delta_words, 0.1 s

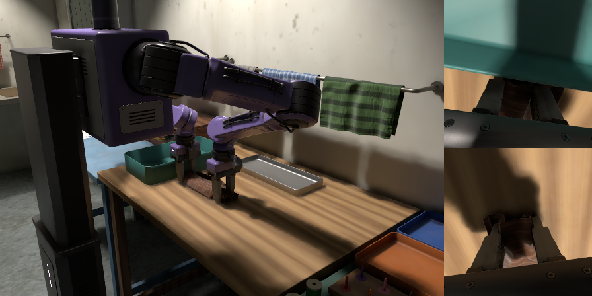R 1 520 1087, 0 100 0, -79 0 -61, 40. L -129 519 1239, 0 100 0, 79 0 61, 37. Base. Camera 536, 0 32 95, 100 1 0

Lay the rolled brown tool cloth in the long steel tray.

R left 1 near 1 tipaway 0 close 3 L right 0 tipaway 0 close 1 B500500500
